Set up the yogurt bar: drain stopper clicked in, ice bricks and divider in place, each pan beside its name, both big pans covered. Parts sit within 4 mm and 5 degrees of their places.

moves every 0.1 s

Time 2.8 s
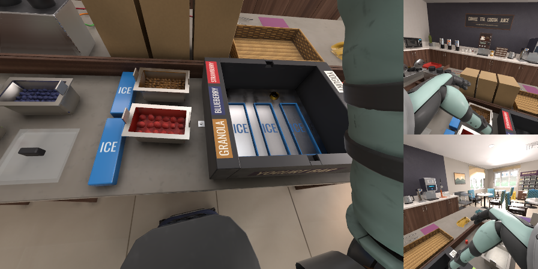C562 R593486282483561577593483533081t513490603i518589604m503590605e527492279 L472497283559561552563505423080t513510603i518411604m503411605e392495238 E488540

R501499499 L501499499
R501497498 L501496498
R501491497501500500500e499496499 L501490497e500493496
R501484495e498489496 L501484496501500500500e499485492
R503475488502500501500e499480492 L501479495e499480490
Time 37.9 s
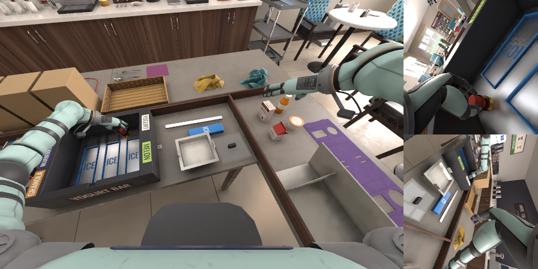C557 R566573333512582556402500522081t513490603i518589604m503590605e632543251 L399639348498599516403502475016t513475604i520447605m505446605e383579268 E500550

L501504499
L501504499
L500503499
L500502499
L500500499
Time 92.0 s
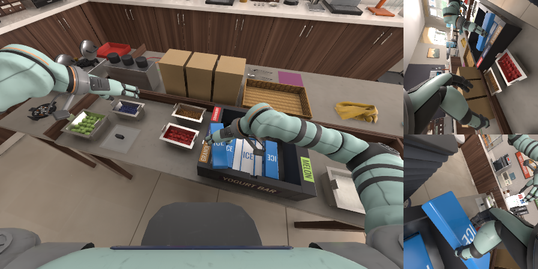C557 R517611311500597526400500499049t513507605i517569606m504569606e608579279 L438574334489582556402500480066t513500604i520422605m505421606e370547255 E500550

hold
hold
hold
hold
hold
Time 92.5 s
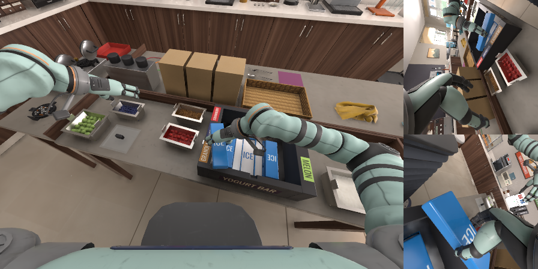C557 R517611311500597526400500499049t513507605i517569606m504569606e608579279 L437574334488582556402500480066t513500604i520422605m505421606e369547255 E500550

R501498499
R507498499500501500500t501529494i501482497m499489498
R515498500500502500500
R529498502500504500500
R541498504500506500500
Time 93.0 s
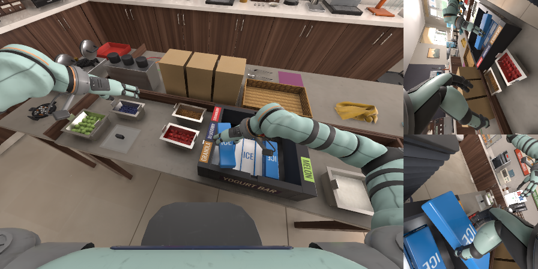C557 R527611312501597526400500503049t513507605i519569606m503569606e614577274 L438574334489582556402500480066t513500604i520422605m505421606e370547255 E500550

R546499505500507500500
R547502505500508500500
R543508505500507500500
R537515504500507500500
R530524503500507499500e508506477
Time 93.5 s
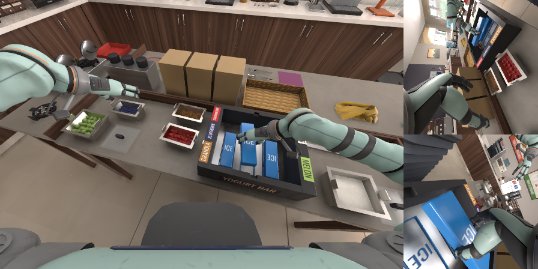C557 R548616315503597525401499515049t513507605i519569606m503569606e627570258 L437574334489582556402500480066t513500604i520422605m505421606e369547255 E500550

R524531502500506499500
R518536501500505500500
R512537501500505500500
R508528500
R504517499500502499500
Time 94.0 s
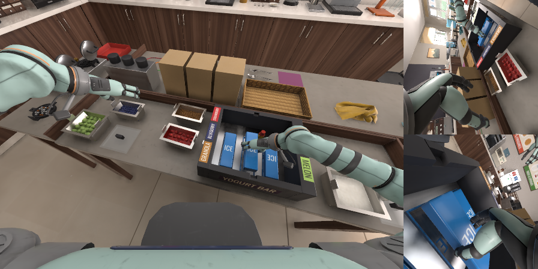C557 R557636316506597524403500525049t513507605i519569606m503569606e626578250 L437574334488582556402500480066t513500604i520422605m505421606e369548255 E500550

R501507499
R500500499
hold
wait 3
R499497499
hold
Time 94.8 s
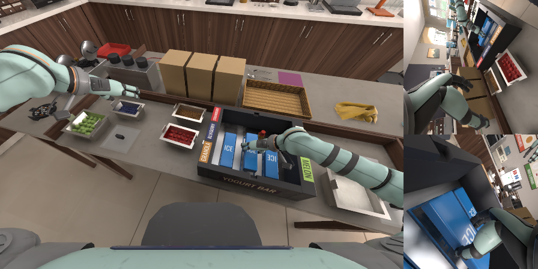C557 R557637316507597524403501525049t513507605i519569606m503569606e626579250 L437574334488582556402500480066t513500604i520422605m505421606e369548255 E500550

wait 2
R500498499
R500499499501501501500
R500501499
R500503499
R500509499
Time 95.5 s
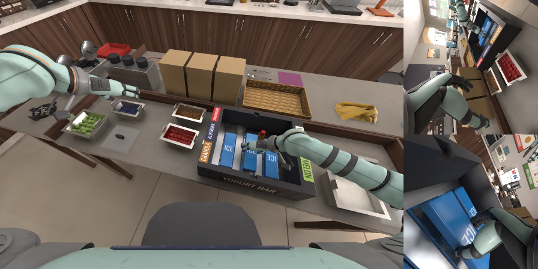C557 R557638317506597525404499526049t513507605i519569606m503569606e626581249 L437574334488582556402500480066t513500604i520422605m505421606e369548255 E500550

R500514499
R500513499
R500509499
R501505499
R500502499
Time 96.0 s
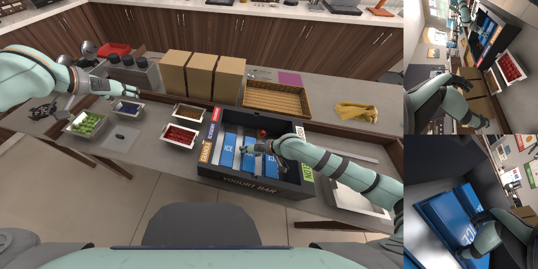C557 R557645317506597525404499526049t513507605i519569606m503569606e624584249 L437574334489582556402500480066t513500604i520422605m505421606e369548255 E500550

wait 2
R500499499t502529494i498482496m501489497
hold
R500500499t502522497i499487498m501491498
Rt500508500i501495500m500497500
Rt500499500i501501500m499501500
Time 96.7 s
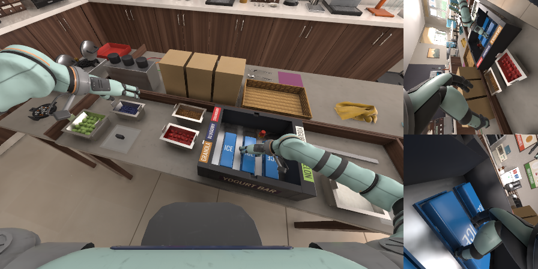C557 R557646317506597525404500526050t513506605i518569605m503569605e624585249 L438574335489582556402500480066t513500604i520422605m505421606e370548256 E500550

Rt500499500i501501500m499502500
Rt500499500i501502500m500502500
Rt500499500i500502500m500502500
Rt500495500i500506500m500505500
Rt500494500i499508500m500507500
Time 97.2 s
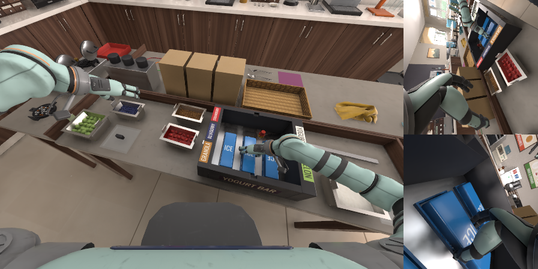C557 R557646317506597525404500526060t513502605i519575605m503574605e624585249 L437574335489582556402500480066t513500604i520422605m505421606e369548256 E500550

Rt500496500i499506500
Rt500499500m501503500
R500497499
R500494499
R500489499
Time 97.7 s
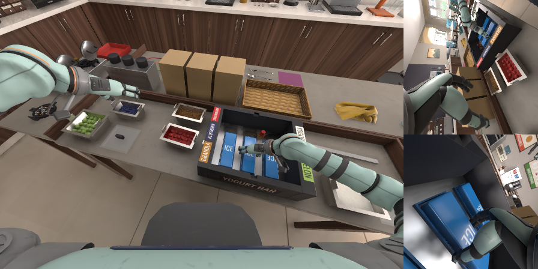C557 R557645317506597525403500526067t513499605i518579605m504579605e624584249 L437574335488582556402500480066t513500604i520422605m505421606e369548256 E500550

R500479500
R500468500
R500460499
R500456499
R500455499
